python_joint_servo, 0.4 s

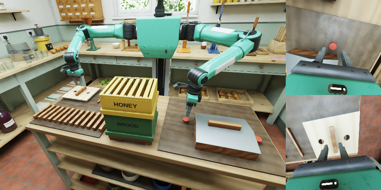R joints 99 83 -117 104 -93 73 20, 476 -540 103, 0 0 -100, 1 -100 0, 36. L joints 89 48 -106 95 -88 69 -44, 610 266 92, 0 -10 -100, -100 0 0, 52. Torso joints 662. Camera 1273 218 587, -81 -25 -52, -28 96 -4
right.servo_j([1.736, 1.455, -2.038, 1.812, -1.626, 1.267, 0.351])
right.gripper.move(0.036)
left.servo_j([1.552, 0.834, -1.859, 1.652, -1.536, 1.198, -0.765])
left.gripper.move(0.052)
torso.move(0.662)

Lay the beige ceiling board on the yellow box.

right.servo_j([1.661, 1.425, -2.060, 1.777, -1.643, 1.172, 0.362])
